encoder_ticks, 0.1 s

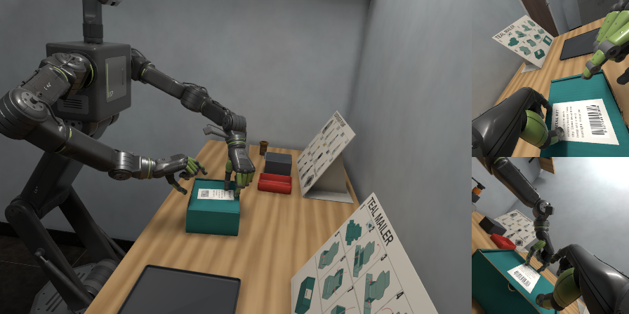R joints 62 78 -109 122 -72 -36 137, 439 -226 936, 63 32 -71, 62 34 71, 46, tips 15 5 124, 15 89 126, 6 44 74, -10 40 66, -22 39 60. L joints 69 -3 -78 51 76 -49 -4, 551 -156 891, -11 -10 -99, -57 82 -1, 24, tips 21 -20 124, 15 -75 125, 7 -43 74, -10 -40 65, -22 -39 59. Torso joints 459. Base. Camera 674 -1279 1394, -10 94 -32, 99 14 8
2755,2932,814,3441,1234,1636,3606,46,15,5,124,15,89,126,6,44,74,-10,40,66,-22,39,60,2830,2009,1160,2627,2918,1491,2001,24,21,-20,124,15,-75,125,7,-43,74,-10,-40,65,-22,-39,59,459,0,0,2048

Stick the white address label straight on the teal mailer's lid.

2807,2986,829,3468,1339,1745,3489,47,15,4,124,15,90,126,6,44,73,-10,40,66,-22,39,60,2827,2018,1158,2637,2913,1489,2003,35,8,-12,125,14,-82,126,7,-43,74,-10,-40,66,-21,-39,59,459,0,0,2048
